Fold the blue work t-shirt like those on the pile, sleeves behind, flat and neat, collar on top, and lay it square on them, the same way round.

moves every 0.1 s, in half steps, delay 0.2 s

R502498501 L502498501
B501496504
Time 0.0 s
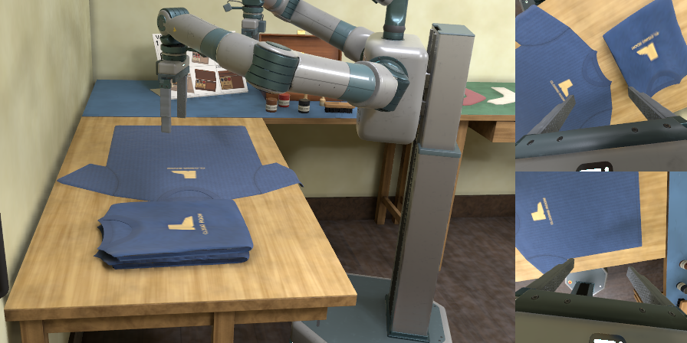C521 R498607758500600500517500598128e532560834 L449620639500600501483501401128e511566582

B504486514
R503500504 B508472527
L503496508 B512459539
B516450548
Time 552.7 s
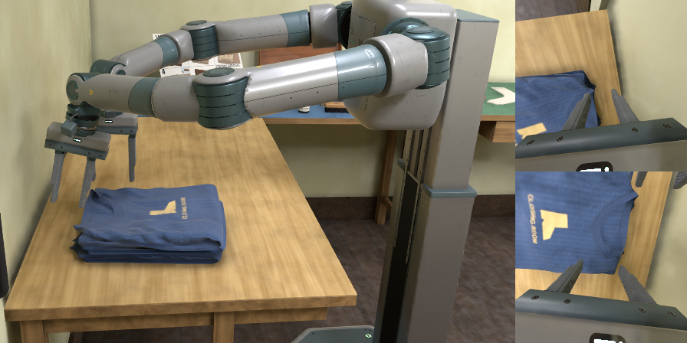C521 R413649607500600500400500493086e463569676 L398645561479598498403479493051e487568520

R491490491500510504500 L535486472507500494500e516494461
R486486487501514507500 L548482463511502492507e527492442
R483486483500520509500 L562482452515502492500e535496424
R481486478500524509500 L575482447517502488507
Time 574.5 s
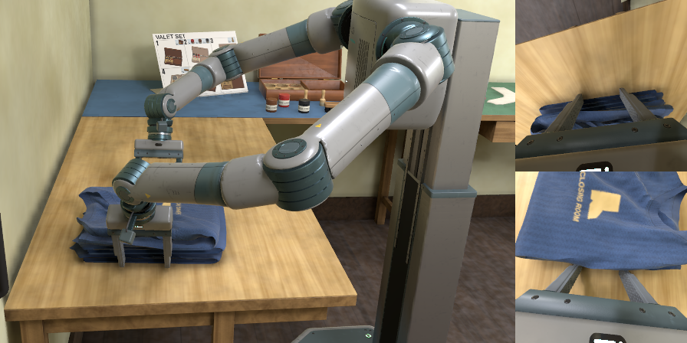C521 R440672621502591458400500495088e481593721 L444672545498591542400500495089e520588481

R501498494 L501498512
hold
R503498495500500500503
R503498495500500500503
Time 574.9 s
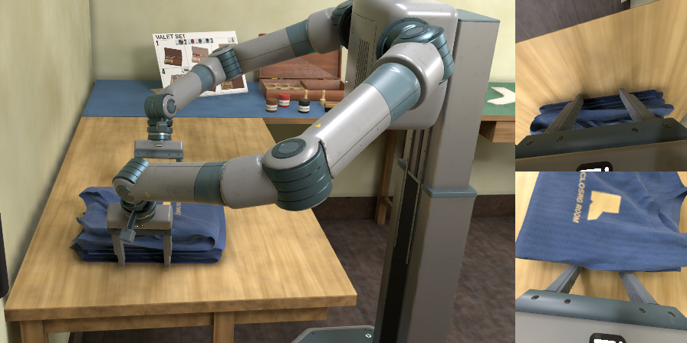C521 R440672621502591458400500494088e481593721 L444672545498591541400500495089e520588481

hold
R503498495497498501497
hold
hold
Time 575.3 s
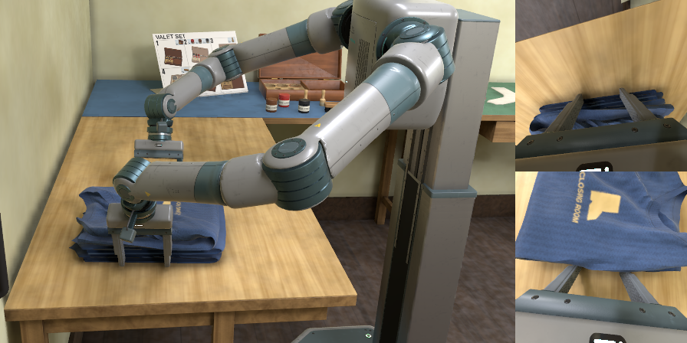C521 R440672621502591459400500495091e481593720 L444672545497591541400500494088e520588481

R504498495498498499500
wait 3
L505500509503500499500
R506498496 L507500508
R507498494498496499500 L510500507
R510498493 L515500507502498501500
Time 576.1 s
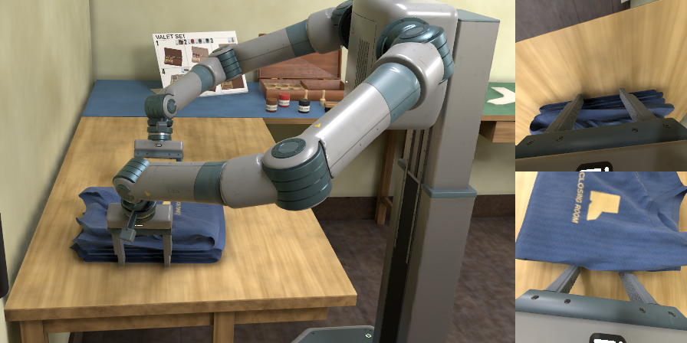C521 R440672621502591458400500495088e481593721 L444672545497591541400500494088e520588481

R512498492498494499500 L520500505
R515498492 L522500504502498501500
R515498492500494500500 L522500504500496500500
R513498491500494500500 L523500502
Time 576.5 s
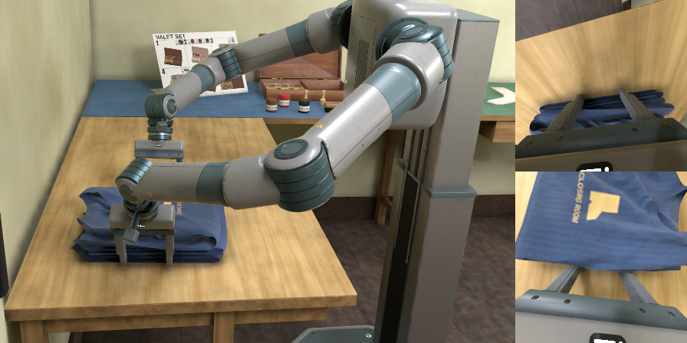C521 R440672621502591458400500494088e481593721 L445672546497591542400500493089e521588480

R513498491498492499500 L523500502500496500500
R513498491 L523500502
R515498492498494499500 L523500502503496499500
R515498492498494499500 L523500502
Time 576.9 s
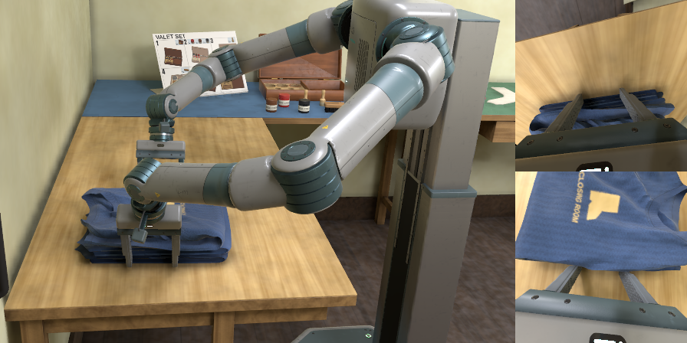C521 R442672620503591459400500492088e481593720 L449672545496591541400500491089e524588478

R515498492498494499500 L523500502503496499500
R515498492498494499500 L523500502500496500500
R515498492500494500500 L523500502500496500500
R515500492500494500500 L523500502
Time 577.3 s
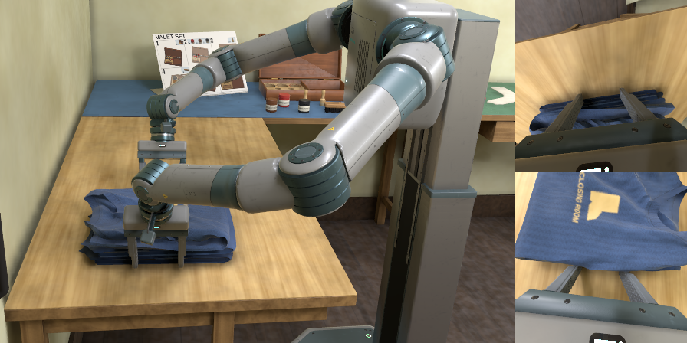C521 R443672619504591458401500490088e481594720 L452672545495591542401500488089e527588476

R513500491498494499500 L523500502500496500500
R513500491498494499500 L523500502
R515500492498494499500 L522500504500496500500
R515498492498494499500 L522500504
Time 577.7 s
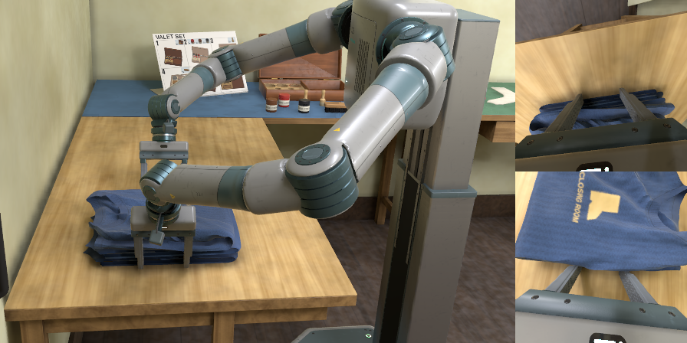C521 R445672618505591459401500487088e481594720 L455672544494591541401500486089e529587474

R515498492498492499500 L523500502503496499500
R515498492 L523500502
R515500492500494500500 L521500503503496499500
R512500492500494500500 L518500504
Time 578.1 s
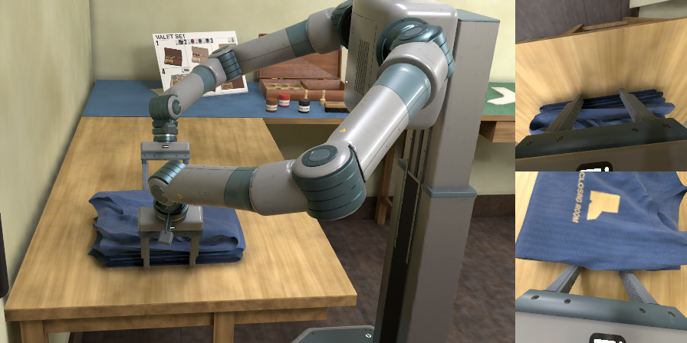C521 R446672618506591458401500485088e481594720 L458672544493591541401500484089e532587472

R511500494 L514500502500498500500e501498498
L512500503e498496499
R509500495498496499500 L509500504
hold
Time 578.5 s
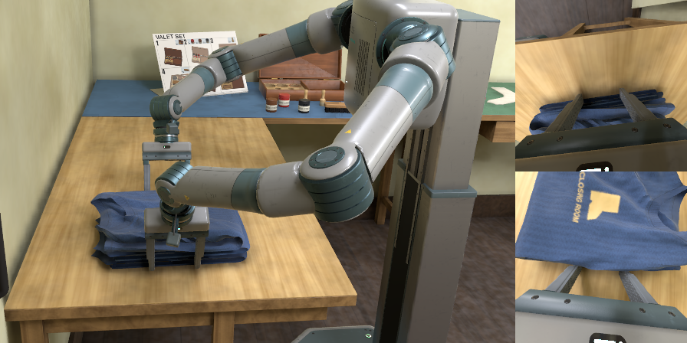C521 R447672617507591459401500483088e481594719 L461672544492591541402500481089e534587470

hold
hold
R506498505 L506500496
R504496515 L506498487
R500490529503498499500 L508490473498500499500
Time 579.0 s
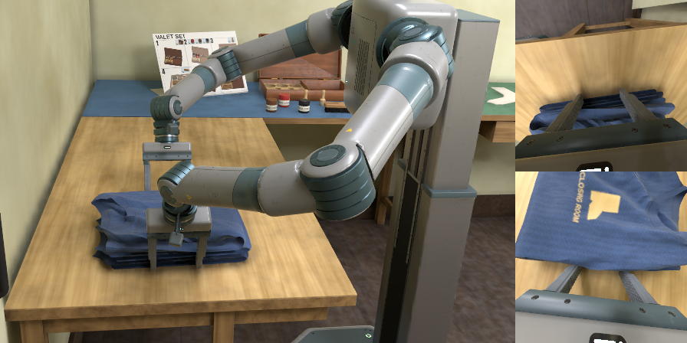C521 R447672617507591459402500482088e481594719 L462672543492591541402500481089e535586470

R496478538506498501504 L508478464494500499504
R495460535510500502500 L507458466490500498500
R495442529514500504509 L506442474486500498505
R499430517516500503500e475448493 L505430485482500496500
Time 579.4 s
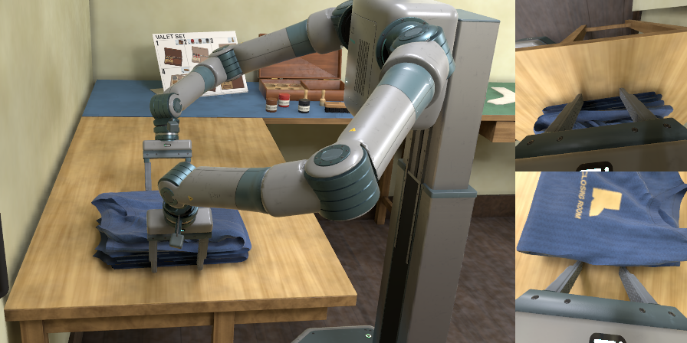C521 R447671620508591460402500481089e481593721 L463671540492591541402500481093e536585468

R501424507519500502506 L503424495479500497506
R502422501521500503500 L502422501478500496500
R504422497522500504505 L502422505478500496506
R503422495522500504500 L501420507478500496500e458454514
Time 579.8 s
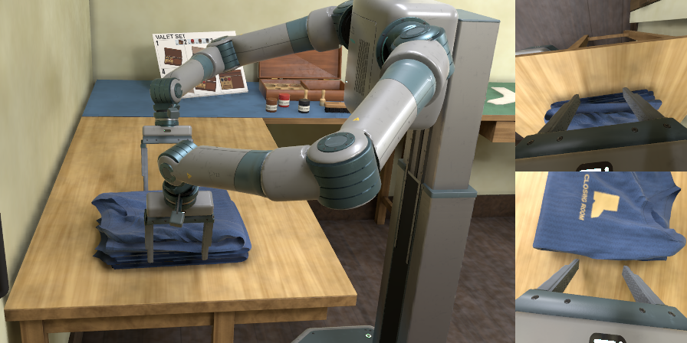C521 R447661624506594467402500482104e479585722 L463661537494594533402500481104e535579467

R505422494521500503504 L500420509479500497504
R503420493519500502500 L500420509482500496500
R504420491516500503504 L499420511484500497503
R503420488514500502500 L500420515486500496500
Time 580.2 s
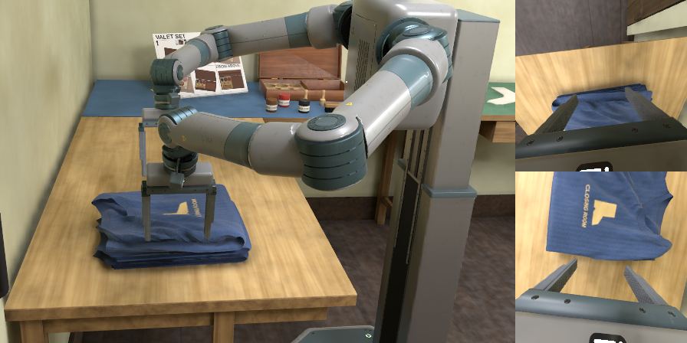C521 R447649623504598479402500482113e473577717 L463649538495598521402499481114e530572468

R504422486514500502503 L499420517486500498504
R506422483513500501500 L500422520486500496500
R507422479512500503504e478446452 L498424523488502497504
R506424477512500503500e479442450 L497424525488500497500
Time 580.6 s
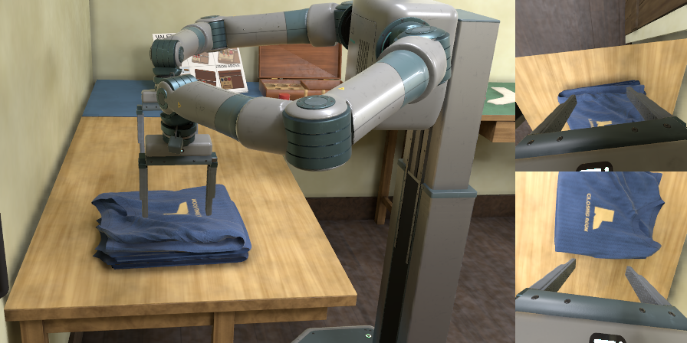C521 R447636621502599487402500482120e469568711 L462636539497599513402500481121e524566471

R506426477512500503500 L498426528487500499500
R506432477513498501500 L499432526487500499500
R507440479511500501504 L500440524489500499503
R507452481508500502500 L500452520492500498500
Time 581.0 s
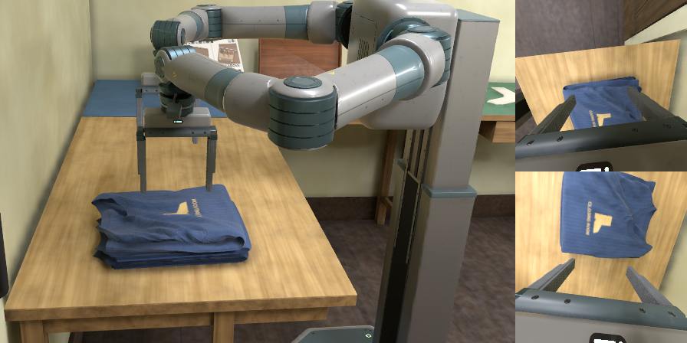C521 R448624617501600494402500482124e466559704 L462624543499600506402500481125e518559475

R506464487 L499462517
R503476493 L499476511496500498500
R504488497502500501500
hold
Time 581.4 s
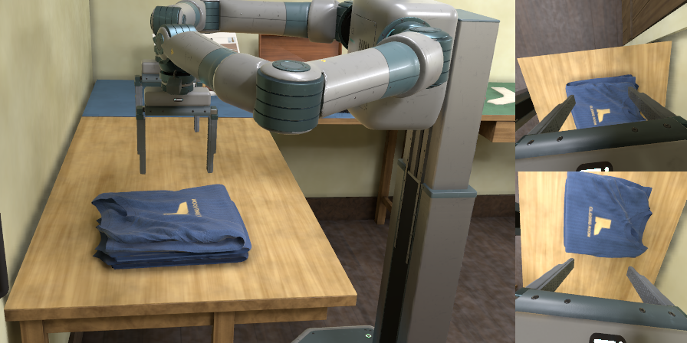C521 R449616614500600499402500482128e464553698 L461616546499600501402500481128e513555479

hold
R502498501
hold
L500502504
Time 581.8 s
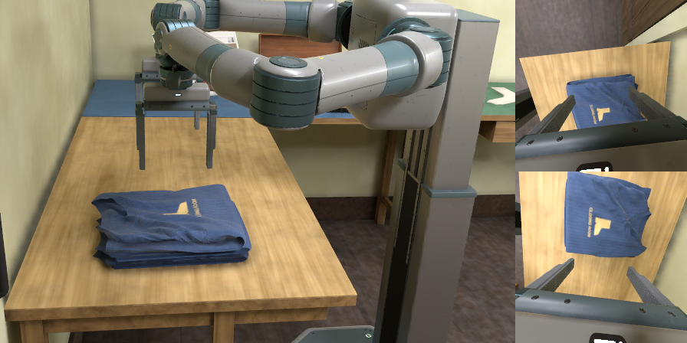C521 R449615613500600500402500482128e464552697 L461615547500600500402500481128e512554480

L496510505
L488520508500500500492
L480532510e483510517
L472544513500498500485e478518523
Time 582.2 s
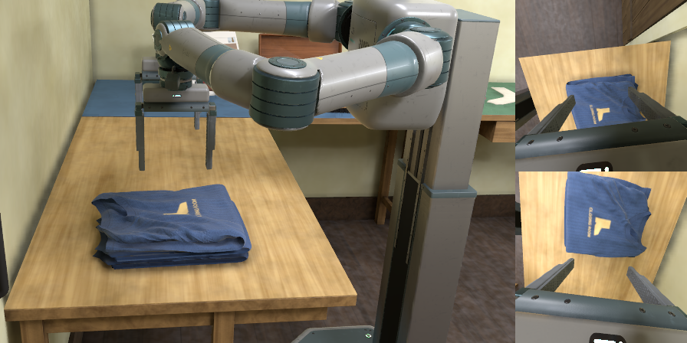C521 R449615613500600500402500482128e464552697 L461616547500600500402500481128e512554480

L466554517
L462562520500498500492
L460568519
L459570521499500502492
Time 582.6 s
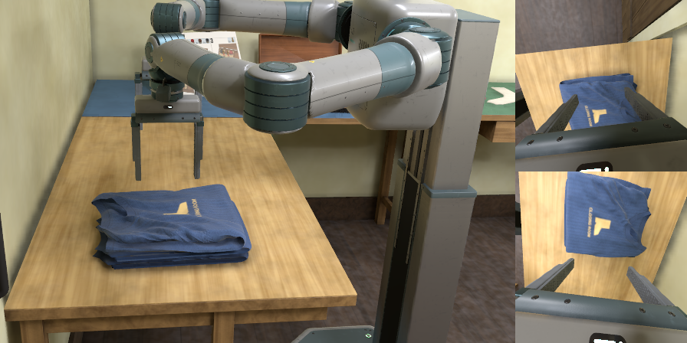C521 R449614613500600500402500482128e464552697 L456623549501600500402501481103e509556483

L460570519499498502500
L461570522499498502492
L462570520
L463568523501500503491
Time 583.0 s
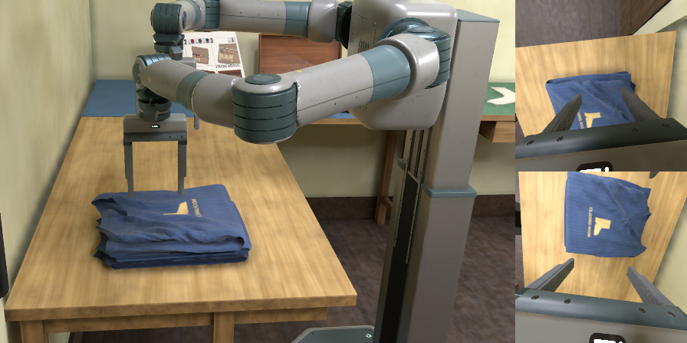C521 R449615613500600500402500482128e464552697 L449634552501600500402501480087e505563488

L460568523
L463568523499500502490
L467572520e477536544
L475570517e482534538
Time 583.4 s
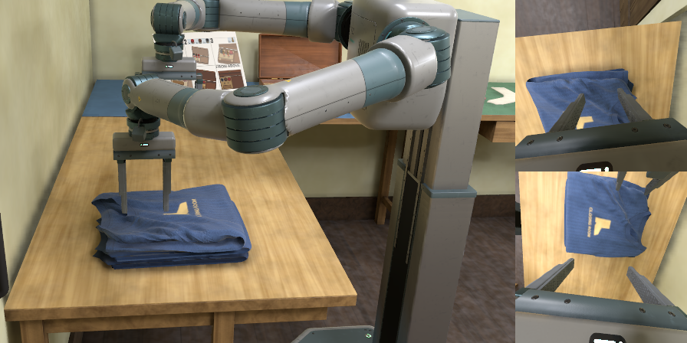C521 R449615613500600500402500482128e464552697 L442646555500600500402500480069e502569494

L486566511e492536527
L496556505e495532520
L501544503e502526510
L504530502502500501500e501518507
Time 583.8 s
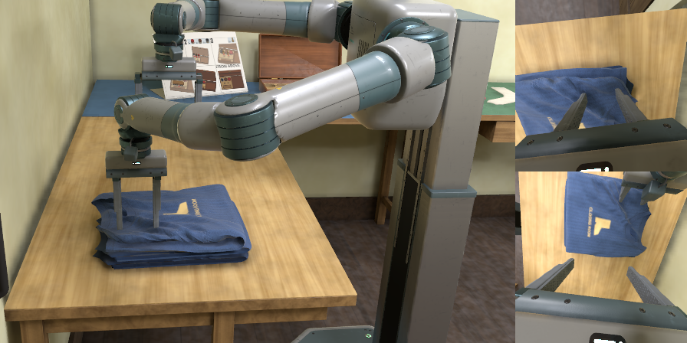C521 R449615613500600500402500482128e464552697 L438657558500600499402500479069e499575500

L502516501502500501497
L502506501500500500509
L502502501
hold
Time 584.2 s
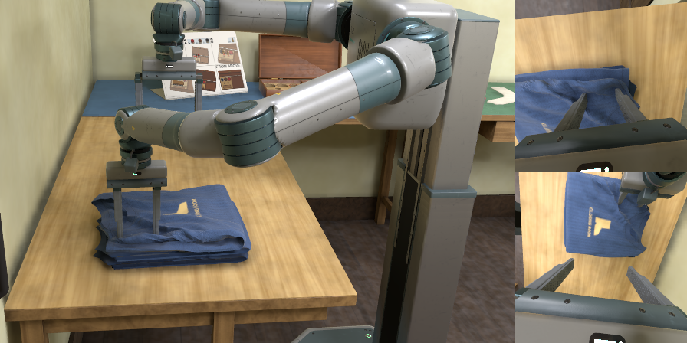C521 R449614613500600500402500481128e464552697 L438662558500600500402500479066e499578500

hold
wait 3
L502500496
L502500492
L501500487
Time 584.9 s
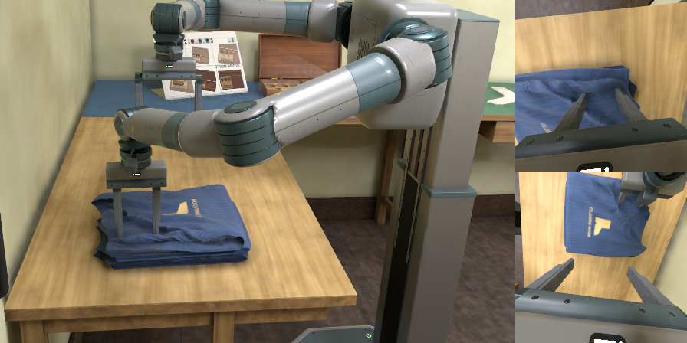C521 R449615613500600500402500482128e464552697 L438662558500600500402500479068e499578501

L502500486
L502500486
L502500486
hold
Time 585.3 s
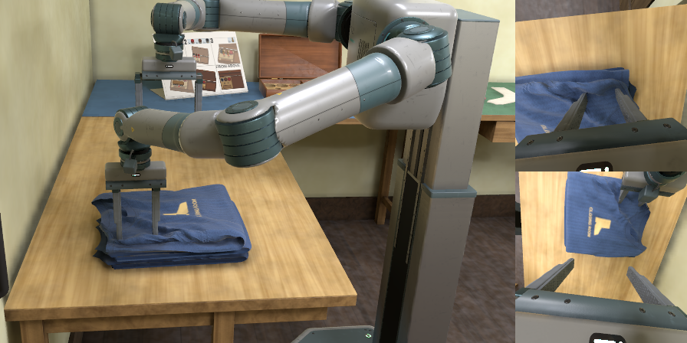C521 R449615613500600500402500482128e464552697 L438662556500600500402500479068e499578500

L502500492
hold
hold
hold
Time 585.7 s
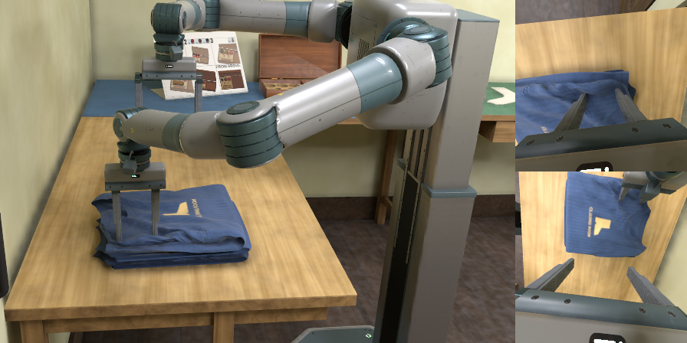C521 R449615613500600500402500482128e464552697 L438662555500600500402500479068e500578499

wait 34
L503498495
L502496492
L502496490
L501496489
L501498489
